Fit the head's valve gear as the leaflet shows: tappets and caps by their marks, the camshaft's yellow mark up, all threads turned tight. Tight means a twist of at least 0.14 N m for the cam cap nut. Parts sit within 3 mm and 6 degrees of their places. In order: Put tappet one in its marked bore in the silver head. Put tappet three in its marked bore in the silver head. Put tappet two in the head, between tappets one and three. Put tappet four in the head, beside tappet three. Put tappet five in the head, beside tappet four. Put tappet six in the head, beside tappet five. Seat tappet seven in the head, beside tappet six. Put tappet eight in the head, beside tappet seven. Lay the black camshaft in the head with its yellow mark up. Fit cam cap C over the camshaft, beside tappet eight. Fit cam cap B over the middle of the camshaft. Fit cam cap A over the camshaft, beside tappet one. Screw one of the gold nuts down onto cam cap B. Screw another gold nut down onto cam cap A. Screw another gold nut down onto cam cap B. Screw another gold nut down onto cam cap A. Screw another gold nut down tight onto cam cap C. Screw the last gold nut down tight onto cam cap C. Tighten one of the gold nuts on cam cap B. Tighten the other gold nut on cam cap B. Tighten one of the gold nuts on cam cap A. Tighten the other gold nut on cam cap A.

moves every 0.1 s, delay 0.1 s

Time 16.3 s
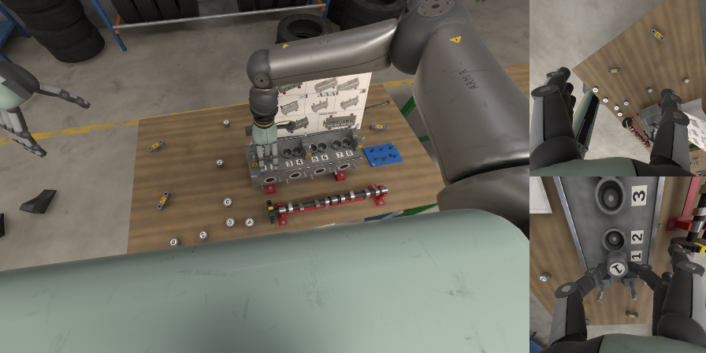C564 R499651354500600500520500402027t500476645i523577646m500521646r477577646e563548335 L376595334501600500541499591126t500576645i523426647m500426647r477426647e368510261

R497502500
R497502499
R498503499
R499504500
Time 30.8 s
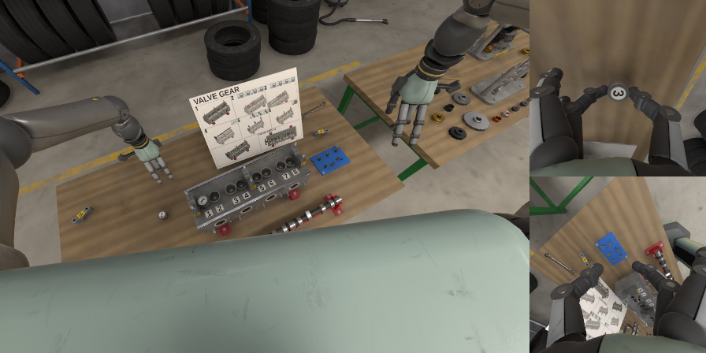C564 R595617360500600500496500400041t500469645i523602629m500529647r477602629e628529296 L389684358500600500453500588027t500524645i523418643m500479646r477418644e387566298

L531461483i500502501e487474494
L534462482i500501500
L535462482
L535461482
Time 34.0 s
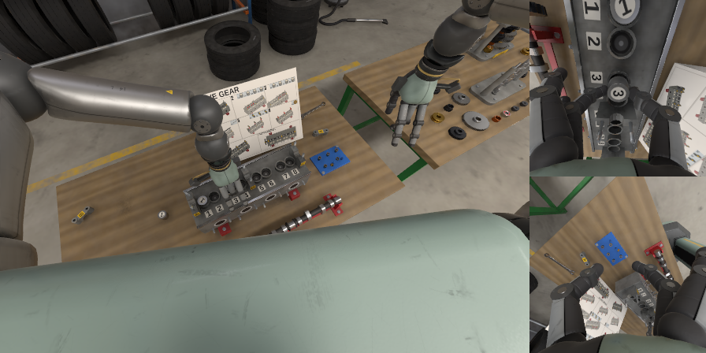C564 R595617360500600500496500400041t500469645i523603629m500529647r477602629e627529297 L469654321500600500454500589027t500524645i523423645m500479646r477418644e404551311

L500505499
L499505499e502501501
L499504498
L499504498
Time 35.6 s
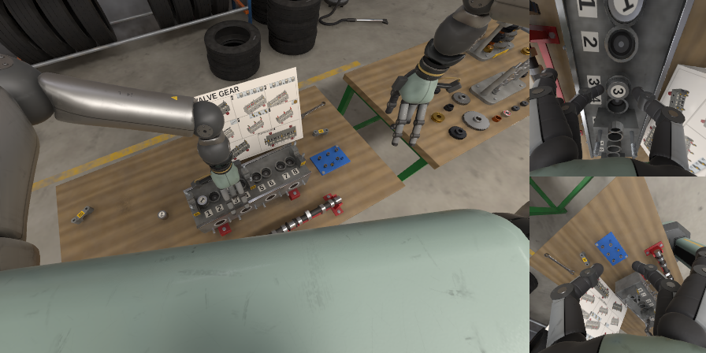C564 R595617360500600500496500400041t500469645i523603629m500529647r477602629e627528296 L469658321500600500454500589041t500531645i523409638m500472647r477408637e405553312

Lr500493495
hold
Li500497497r500496496
L499498498
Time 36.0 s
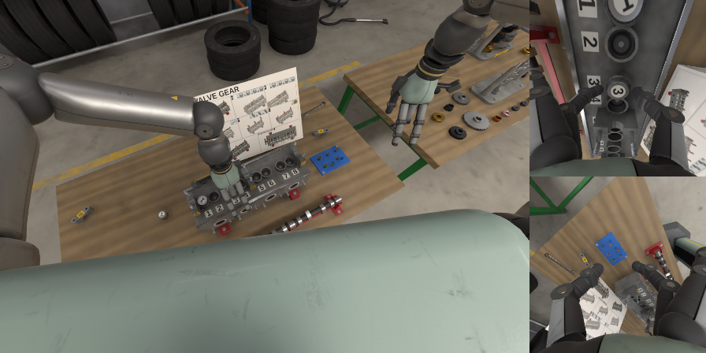C564 R595617360500600500496500400041t500469645i523603629m500529647r477602629e627528296 L469658321500600500454500589042t500530645i523399631m500471647r477400632e405553312

L499492498i500498498
L499483499i500496497r500497498
L500474499
L500468499i500497497r500497497e498477499
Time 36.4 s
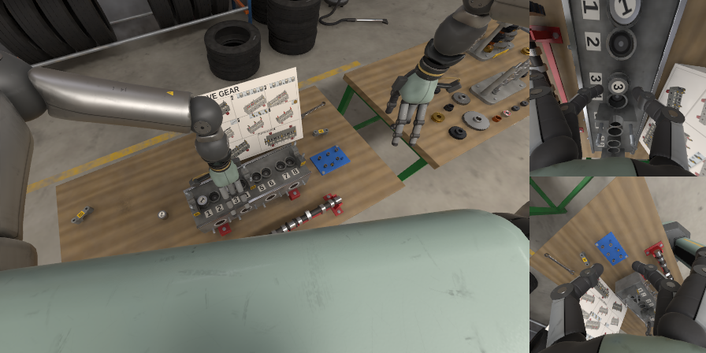C564 R595617360500600500496500400041t500469645i523602629m500529647r477602629e627528296 L469653320500600500454500589042t500530645i523399631m500471647r477399631e404551311

L499466499i500499499e500468499
L499468499r500499499e500467498
L499475498e501477498
L499481499
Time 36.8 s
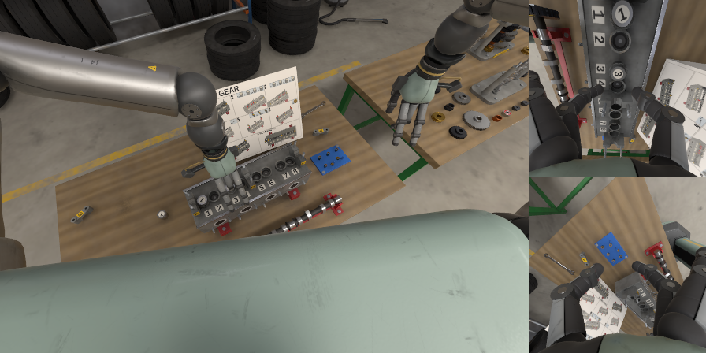C564 R595616360500600500496500400041t500469645i523602629m500529647r477602629e627528296 L470639321500600500454500589042t500530645i523397629m500471647r477397629e404538311

L499491499
hold
hold
hold
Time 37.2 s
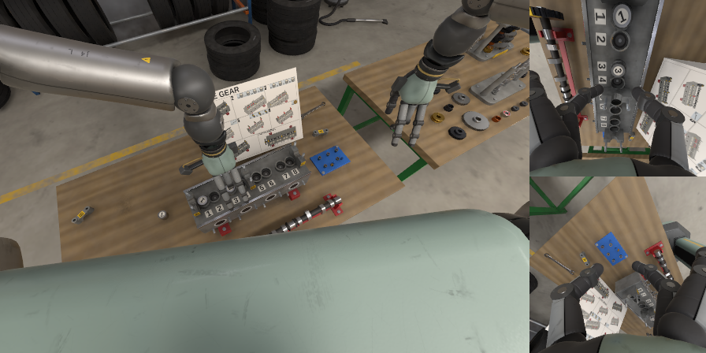C564 R595617360500600500496500400041t500469645i523603629m500529647r477602629e627529297 L470637321500600500454500589042t500530645i523397629m500471647r477397629e403535310

B500499500
B497493503
B491483509
B484471515
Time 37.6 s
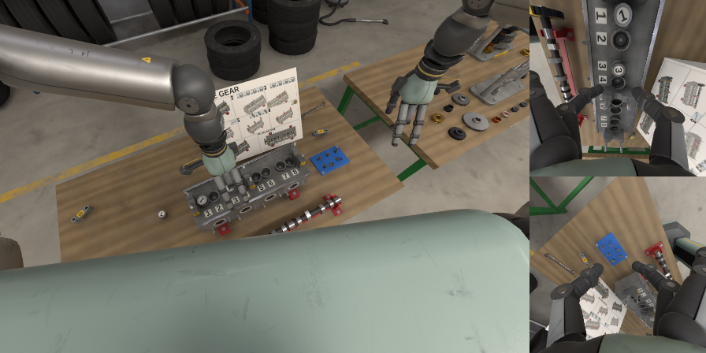C564 R596617360500600500496500400041t500469645i523603629m500529647r477602629e629529296 L470637320501600500454501589042t500530645i523397629m500471647r477397629e405535309

B479460520
B475451524
B473447526
B473445527
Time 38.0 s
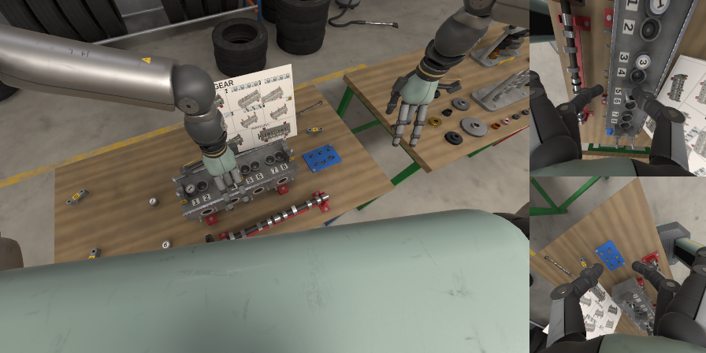C564 R596617360500600500496500400041t500469645i523602629m500529647r477602629e626529296 L470636320500600500454500589042t500530645i523397629m500471647r477397629e402535313

B474446528
B476451526
B479459521
B484469516
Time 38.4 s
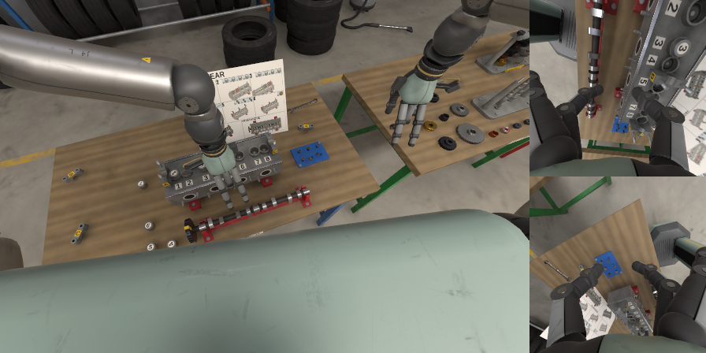C564 R595617360499600500496500400041t500469645i523603629m500529647r477602629e624529297 L469637321500600500454500589042t500530645i523397629m500471647r477397629e401536312

B490481510
B495492504
hold
hold
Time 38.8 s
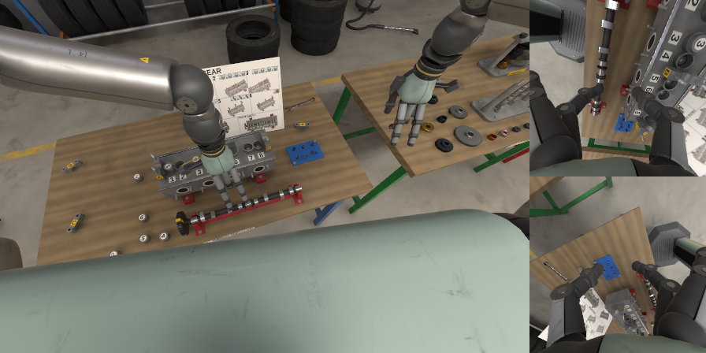C564 R594617360500600500496500400041t500469645i523603629m500529647r477602629e625528298 L468637321500600500454500589042t500530645i523397629m500471647r477397629e401536310

hold
hold
hold
R500499498 L491503493t500504500m500497500
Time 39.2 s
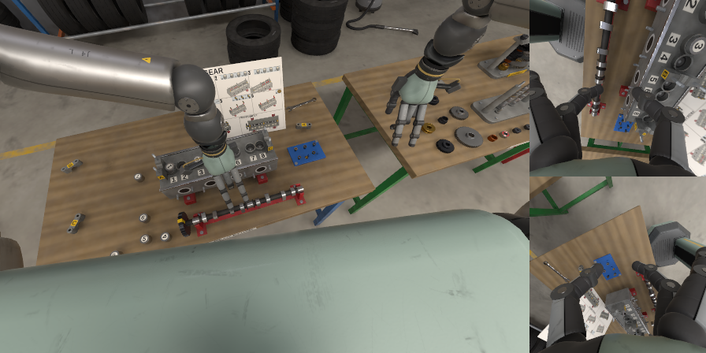C564 R595617360500600500496500400041t500469645i523602629m500529647r477602629e628529296 L470637321500600500454500589042t500530645i523397629m500471647r477397629e404535310

L478507489500501500500
L467512484m500497500
L460515480500502500500
L456516478
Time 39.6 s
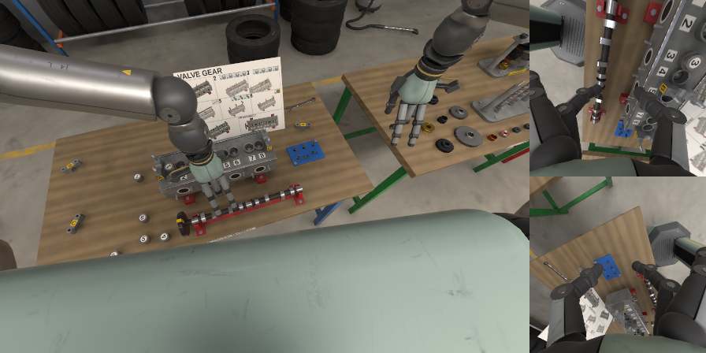C564 R595617360500600500496500400041t500469645i523603629m500529647r477602629e627528297 L459641316500600500455500589047t500534645i523397629m500468647r477397629e396537306

L455516479500502500500e464509472
L454516481500502500500e464507468
L454516483500502500500
L452516485500502500500
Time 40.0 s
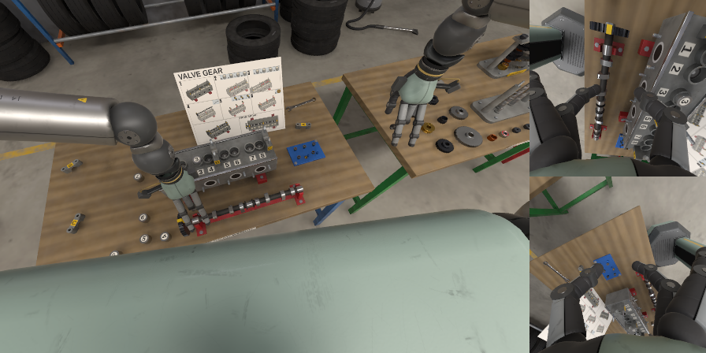C564 R595617360500600500496500400041t500469645i523603629m500529647r477602629e627529297 L440648307500600500458500591048t500534645i523397629m500468647r477397629e379541294

L451517486500502500500
L451517487500502500500
L452516486500502501500e474515451
L454516483501502501500
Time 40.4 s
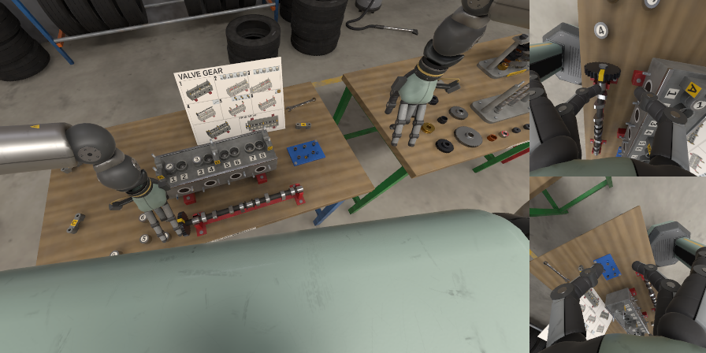C564 R595617360500600500496500400041t500469645i523603629m500529647r477602629e628529297 L419656302500600500461500592048t500534645i523397629m500468647r477397629e365546274

L454517479501502500500e482514446
L456517476500502500500
L458517473500503500500
L460516472
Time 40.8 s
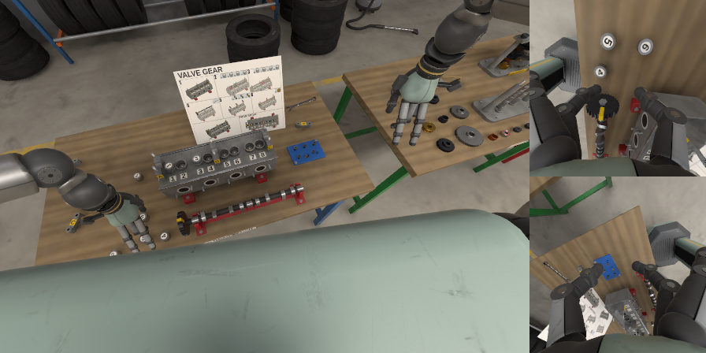C564 R595616360500600500496500400041t500469645i523603629m500529647r477602629e628528297 L400662292500600500464500593048t500534645i523397629m500468647r477397629e356551251

L461516470500502501500
L462516469500502501500
L461517469500502500500e501496463
L464516471500502500500e501495470
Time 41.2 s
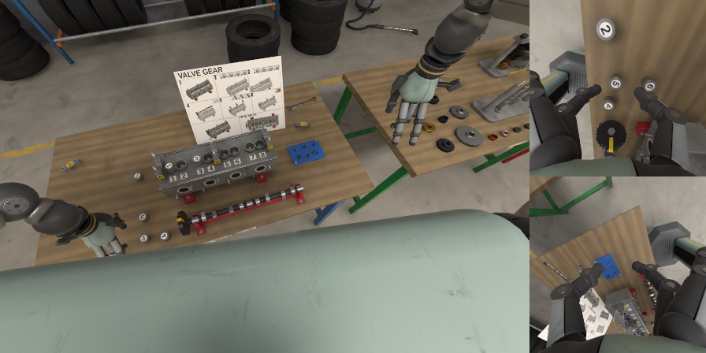C564 R595616360500600500496500400041t500469645i523602629m500529647r477602629e628528297 L382670279500600500467500594048t500534645i523397629m500468647r477397629e354552230

L467514474501502500500e501496477
R501500499 L475513479500502500500
L484510487
L493505495
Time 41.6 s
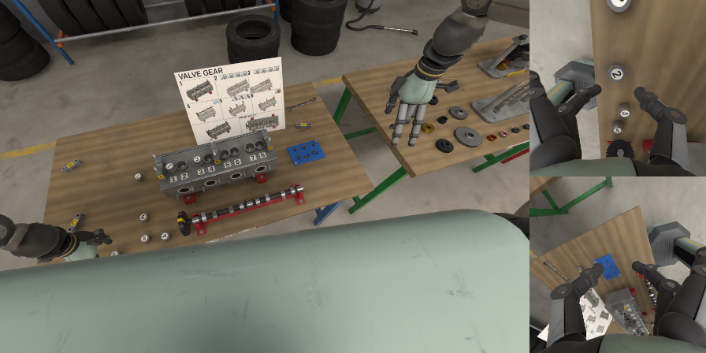C564 R595617361500600500496500400041t500469645i523603629m500529647r477602629e628529298 L370677270500600500469500595048t500534645i523397629m500468647r477397629e355551220

hold
hold
L501499499
L501501499
L500507499
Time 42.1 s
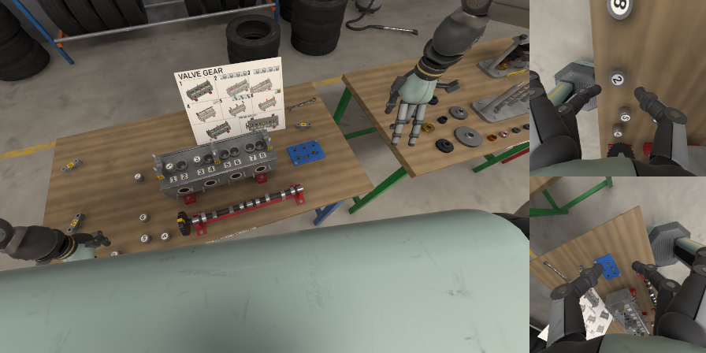C564 R595617360500600500496500400041t500469645i523602629m500529647r477602629e627528297 L368678269500600500469500595048t500534645i523397629m500468647r477397629e355551219

L499514499
L500516499
L501516499
L501514499501500500500
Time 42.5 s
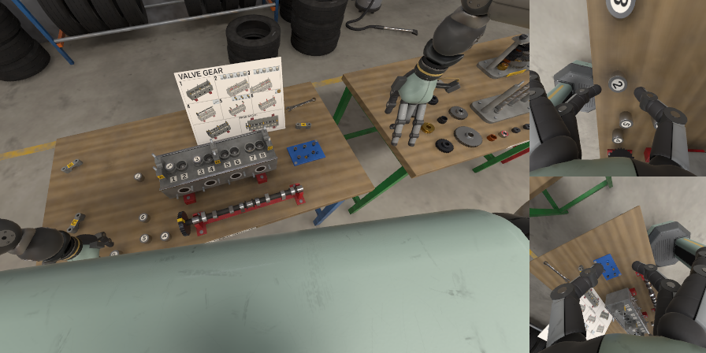C564 R595617360500600500496500400041t500469645i523602629m500529647r477602629e628528297 L368683268500600500469500595048t500534645i523397629m500468647r477397629e355553223

L500512498
L500507499
hold
hold
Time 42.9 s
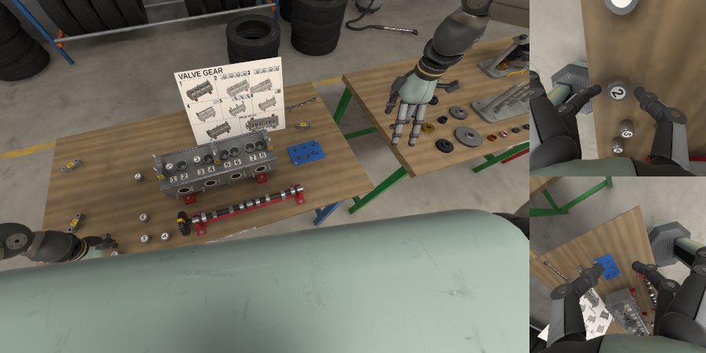C564 R595617360500600500496500400041t500469645i523603629m500529647r477602629e628528297 L368688268500600500470500595048t500534645i523397629m500468647r477397629e354554227

Lt500498500m500502500
Lt500495500m500505500
Lt500491500m500508500
Lt500489500m500511500
Lt500497499i500501501m500504499r500501501
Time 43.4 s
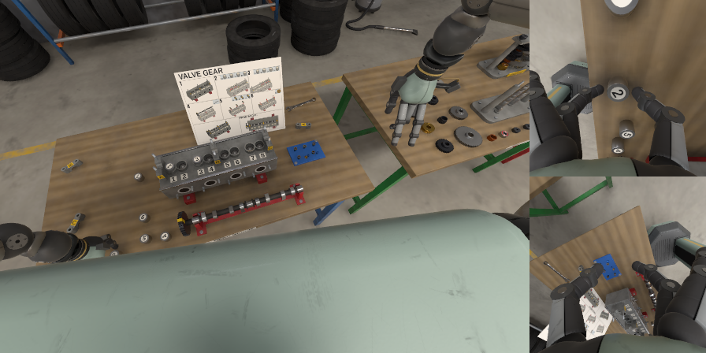C564 R595617360500600500496500400041t500469645i523603629m500529647r477602629e628528297 L368688268500600500469500595038t500529645i523397629m500473647r477397629e354554227

Lt500494499i500504503m500509498r500504503
Lt500498499i500501500m500502499r500500501
Lt500494499i500502502m500508498r500502502
Lt500490497i500505504m500513496r500505504
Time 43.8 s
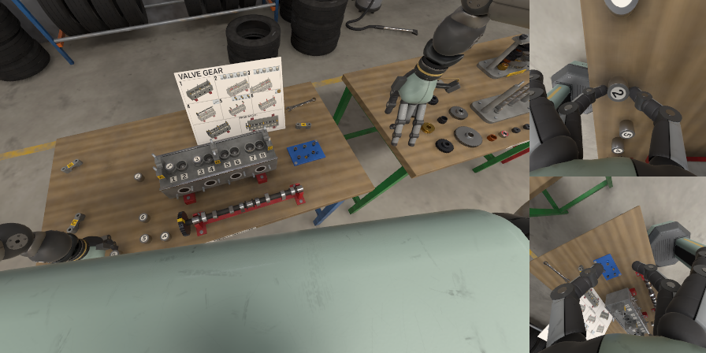C564 R595617360500600500496500400041t500469645i523602629m500529647r477602629e628528297 L368688268500600500469500595030t500525645i523399630m500478646r477399630e354554227

Lt500489497m500516495
Li500506505r500506505
Li500507505r500507505
Li500507505r500507505
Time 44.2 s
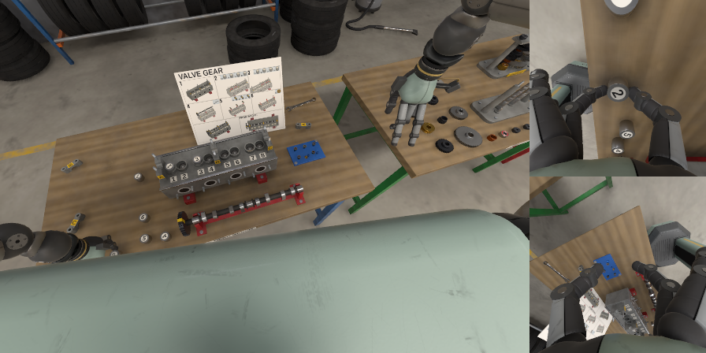C564 R595617360500600500496500400041t500469645i523602629m500529647r477602629e628528297 L368688268500600500469500595027t500524644i523405635m500479646r477405635e354554227

Li500507504r500507504
Li500507504r500507504
L501497499i500507504r500507504
L502489501i500507504r500507504
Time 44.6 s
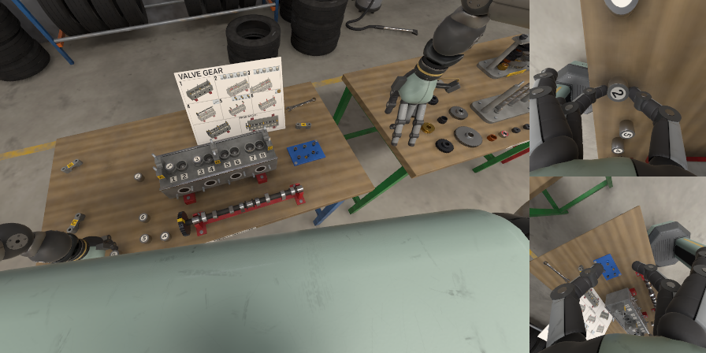C564 R595617360500600500496500400041t500469645i523603629m500529647r477602629e628528297 L368688268500600500470500595027t500524644i523413641m500479646r477413640e354554227

L504479505i500507504r500507504
L511472514
L518469523
L522469530
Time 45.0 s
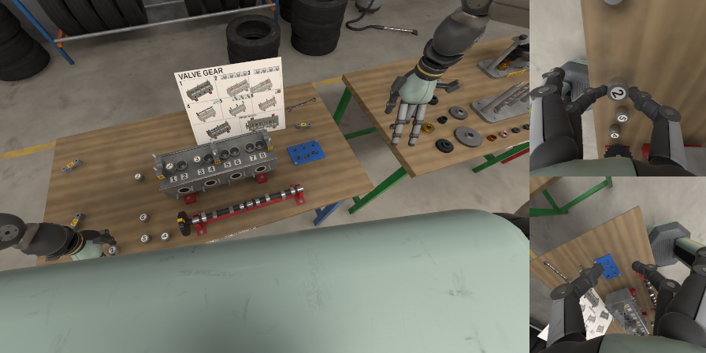C564 R595617360500600500496500400041t500469645i523603629m500529647r477602629e628528298 L372679273500600501469499595027t500524644i523420645m500479646r477420645e355552224

L525469534
L525470534
L525471534
L526471534
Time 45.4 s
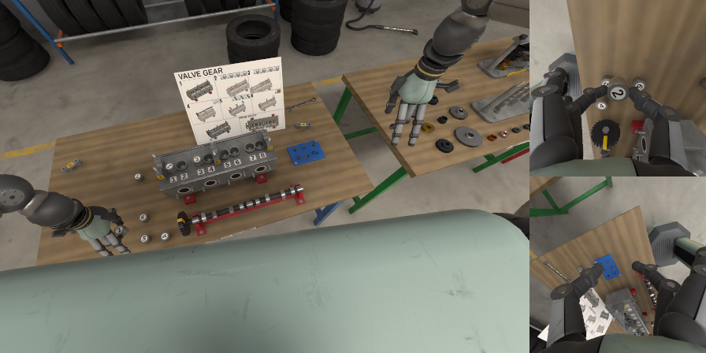C564 R595617360500600500496500400041t500469645i523602629m500529647r477602629e627528297 L382666288500600501469499595027t500524644i523421645m500479646r477421645e354552231

L526470534
L525470534
L526470534
L526471534
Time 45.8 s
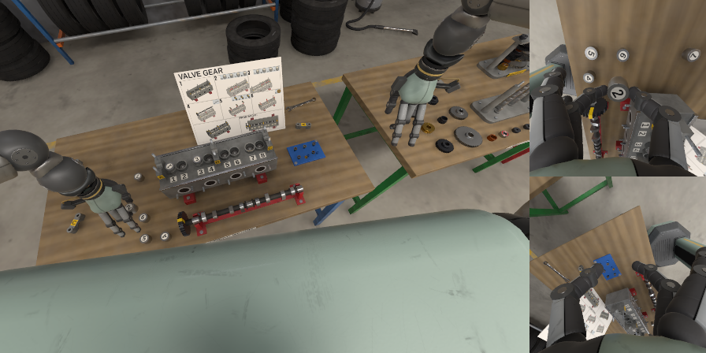C564 R595617360500600500496500400041t500469645i523603629m500529647r477602629e628528297 L393653303500600501469500595027t500524644i523421645m500479646r477421645e355552246

L525471534
Re499501502 L525471534e514483544
Re499502502 L526471534e518472545
L526477535e523470545
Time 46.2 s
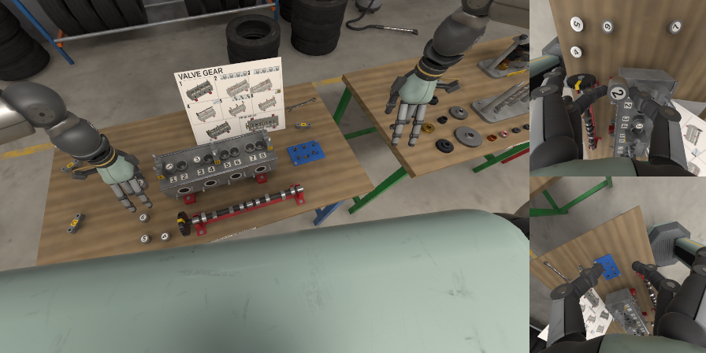C564 R595617360500600500496500400041t500469645i523603629m500529647r477602629e628529297 L404641318500600500469500595027t500524644i523421645m500479646r477421645e359548263

L527485537e528473546
L528499538500501500500e532484547
L527514536e531499543
L523526530e529512537
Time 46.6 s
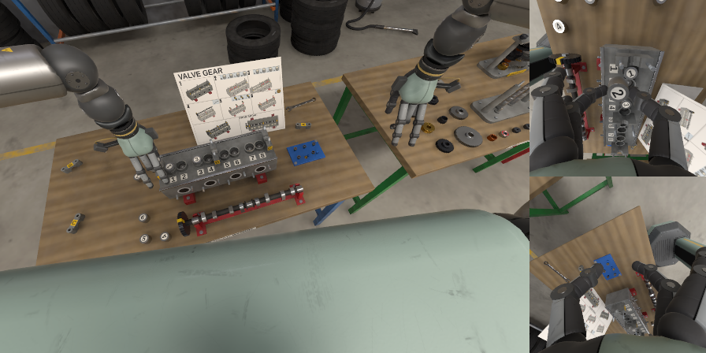C564 R595617360500600500496500400041t500469645i523603629m500529647r477602629e627529297 L416637335500600500470500595027t500524644i523421645m500479646r477421645e370536282

L518530524
L510527513
L504521505e508517509
L501511500e502512503
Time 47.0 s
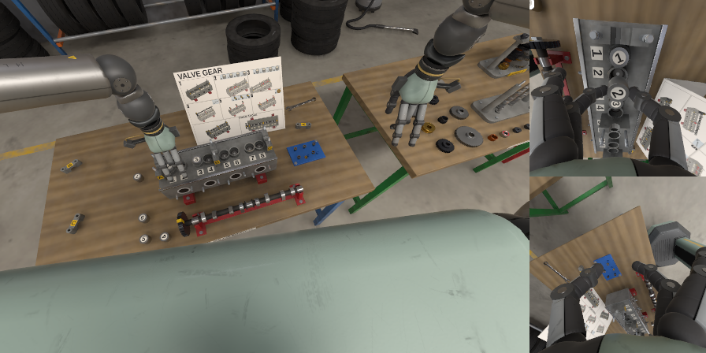C564 R595617360500600500496500400041t500469645i523603629m500529647r477602629e628529296 L422649344500600500470500595027t500524644i523421645m500479646r477421645e380542294

L499503499
hold
hold
hold
hold
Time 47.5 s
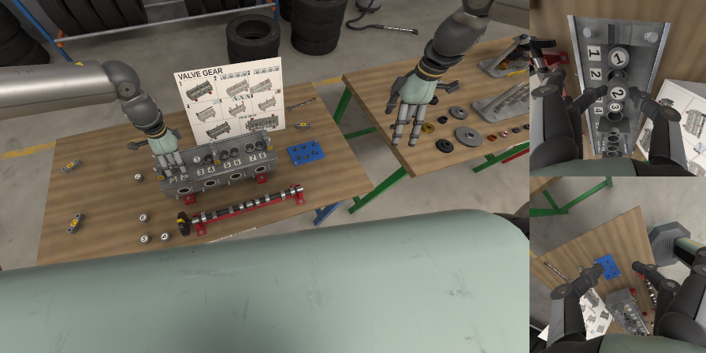C564 R595617360500600500496500400041t500469645i523602629m500529647r477602629e628529297 L423651345500600500470500595027t500524644i523421645m500479646r477421645e380545295

L499499498
L498499498
hold
hold
hold
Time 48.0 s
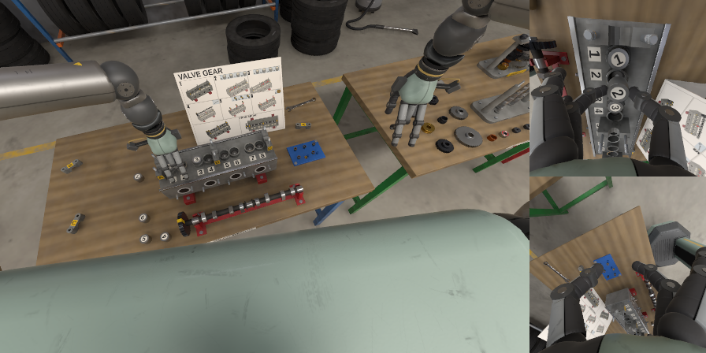C564 R595617360500600500496500400041t500469645i523603629m500529647r477602629e628529297 L422651344500600500470500595027t500524644i523421645m500479646r477421645e380545295

L500500499
L500502498
L499504497
L499505497
L499505498
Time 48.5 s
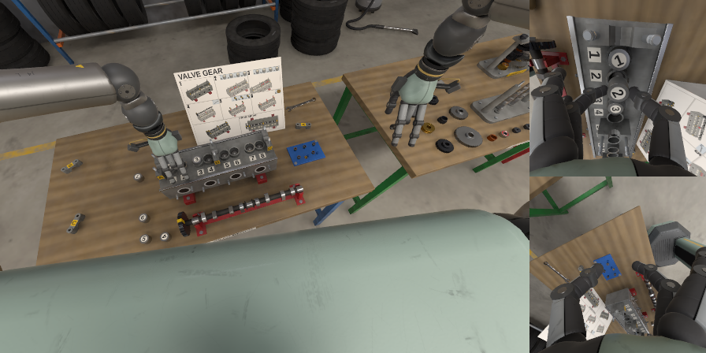C564 R595617360500600500496500400041t500469645i523602629m500529647r477602629e628529297 L422653344500600500470500595027t500524644i523421645m500479646r477421645e380546295

L500505498
L500505498
L500504499
L499504499
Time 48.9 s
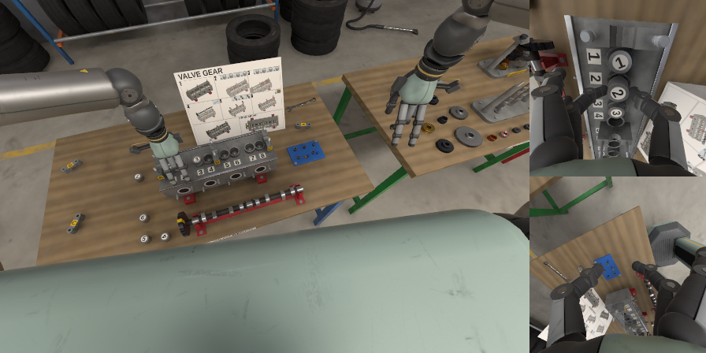C564 R595617360500600500496500400041t500469645i523602629m500529647r477602629e628529297 L422655344500600500470500595027t500524644i523421645m500479646r477421645e380547295

L499505499
L499505499
L500505499
L500503498t500495499m500508498
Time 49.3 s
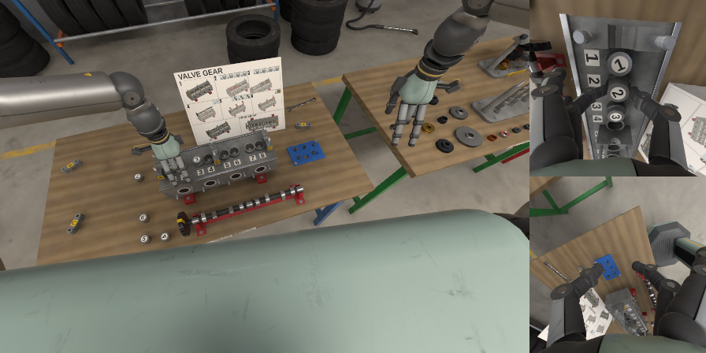C564 R595617360500600500496500400041t500469645i523603629m500529647r477602629e628529297 L422658344500600500470500595027t500524644i523421645m500479646r477421645e381549295

L500501498t500501500m500501500
Lm500499500
hold
L499499499t500501500m500499500
